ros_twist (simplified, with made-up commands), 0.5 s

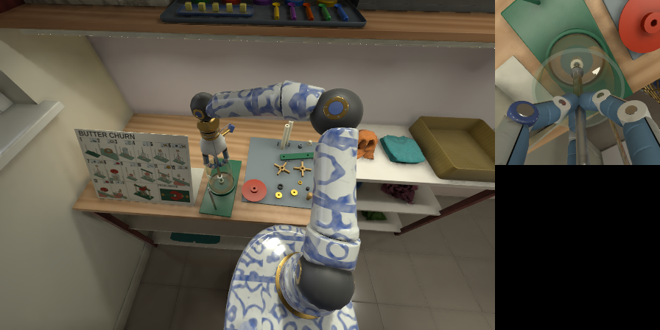R 419 300 167, -3 -1 -100, -92 -39 3, 2, tips 0 -7 146, 8 5 146, -9 5 146. Base. Camera 13 156 737, 58 4 -81, 7 -100 0

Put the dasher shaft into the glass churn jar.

twist: {linear: {x: 0.001, y: 0.001, z: -0.030}, angular: {x: 0.00, y: 0.00, z: 0.00}}
gripper: {position: 0.005}
thumb: {thumb_x: 0.000, thumb_y: 0.000, thumb_z: 0.000}
index: {index_x: 0.000, index_y: 0.000, index_z: 0.000}
middle: {middle_x: 0.002, middle_y: 0.002, middle_z: -0.002}
cmd_vel: {linear: {x: 0.000, y: 0.000}, angular: {z: 0.000}}
